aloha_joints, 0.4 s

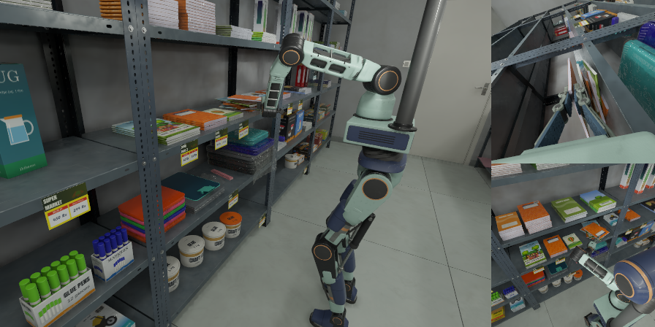R joints -32 72 -39 103 80 -53 89, 636 -234 1011, 52 -85 0, 1 0 -100, 6. Torso joints 422. Base. Camera -66 1200 1263, 45 -81 -38, -86 -51 5
[-0.560, 1.254, -0.677, 1.800, 1.403, -0.917, 1.546, 0.05, 0.422, 0.000, 0.000, 0.000]

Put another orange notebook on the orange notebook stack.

[-0.512, 1.319, -0.781, 2.029, 0.830, -1.029, 2.127, 0.00, 0.423, 0.000, 0.000, 0.000]
